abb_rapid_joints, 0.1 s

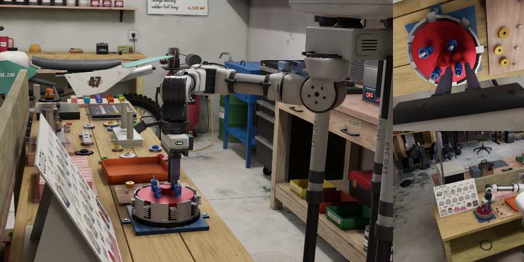R joints 56 91 -87 114 92 -92 -110, 691 7 94, 1 0 -100, -20 -98 -1, 26. Torso joints 673. Base. Camera 1221 1221 511, -43 -88 -22, -90 43 2
MoveAbsJ [56.4,90.9,-87.0,114.4,91.8,-92.0,-110.4], vmax, fine, tool0;
g_MoveTo 26.1;
Set_torso [673.4];
Set_base [0.0,0.0,0.0];

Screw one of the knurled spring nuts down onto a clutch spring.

MoveAbsJ [56.6,92.3,-84.4,114.1,94.1,-93.7,-108.7], vmax, fine, tool0;
Set_base [-0.2,-0.1,0.0];
